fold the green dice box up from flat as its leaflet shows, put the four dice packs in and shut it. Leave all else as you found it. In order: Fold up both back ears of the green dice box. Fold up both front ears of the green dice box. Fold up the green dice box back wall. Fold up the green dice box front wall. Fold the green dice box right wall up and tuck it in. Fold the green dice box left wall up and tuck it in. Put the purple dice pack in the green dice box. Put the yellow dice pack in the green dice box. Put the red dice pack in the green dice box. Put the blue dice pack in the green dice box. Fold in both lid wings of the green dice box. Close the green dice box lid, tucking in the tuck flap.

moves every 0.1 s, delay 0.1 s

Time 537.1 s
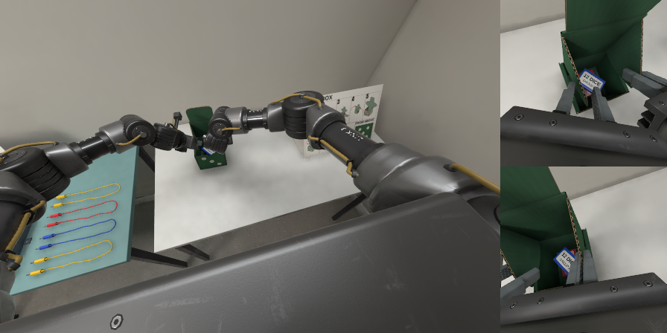C557 R462645385485569570598500520003e532572341 L438643378520578559595501468030e382573294

R500510496512500503500 L501509496505500498500
R501510496512500503500 L501509496505500498500
R500509496512499503500 L502508496505500498500
R500508497510499503500e497506497 L501507497505500498500
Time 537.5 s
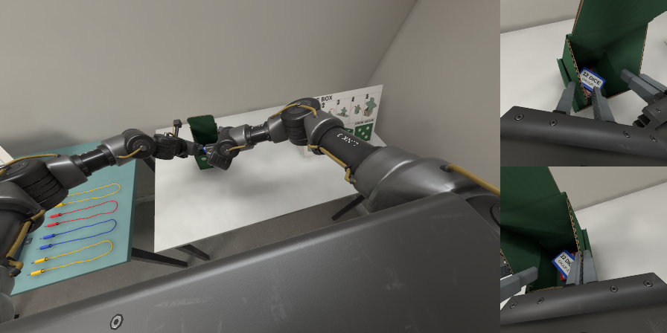C557 R462650383483554582598501520003e534577339 L438647376522574564594500467031e379578290

R500505498506499502500 L500505498
hold
hold
hold
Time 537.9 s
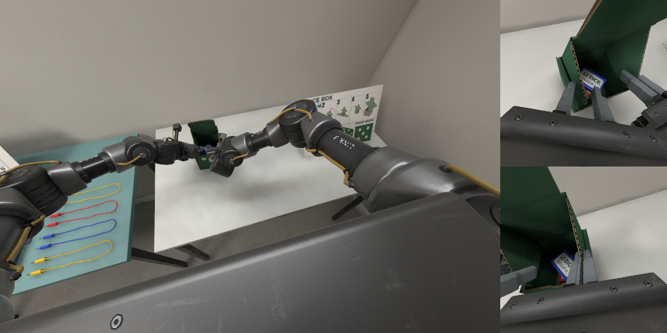C557 R463651383481547586598501521003e533578338 L438649376523571567595500467031e378580287

hold
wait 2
L501500499
hold
hold
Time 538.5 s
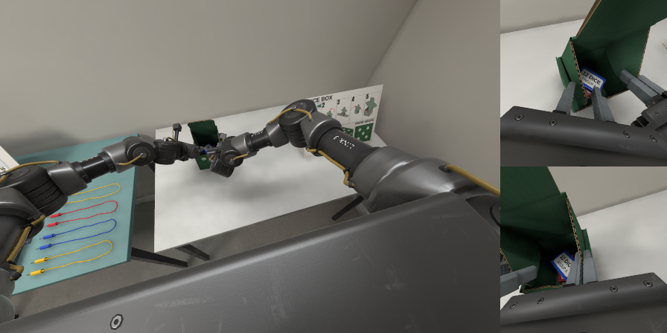C557 R463651383481547586598501521003e533578338 L438649376523571567595500467031e378580287

hold
L491483488501502499469
L481467478502506499500
L474462484504511498500
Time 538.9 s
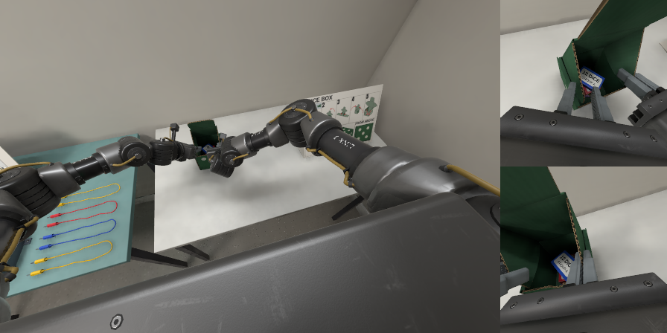C557 R462651382481547586598501521003e532578338 L436644372524570567594500466021e375579285

L473466496506515497500
L474469505506517496500e477480483
R501501501 L477471509507518495500e484482489
L484473511507518495500e491485495
